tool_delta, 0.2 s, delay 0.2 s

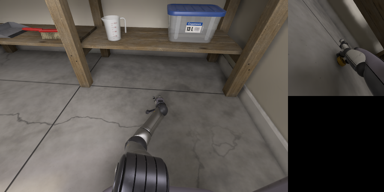R 100 713 663, 3 93 37, 7 -37 93, 0, tips 47 87 62, 18 92 103, 3 105 102, -11 90 102. Base. Head -86 43. Camera 704, 0 68 73, 100 0 0

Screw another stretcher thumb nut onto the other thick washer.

R500502495500500500501t499500501i499503499m500500499r500500500 B500500500
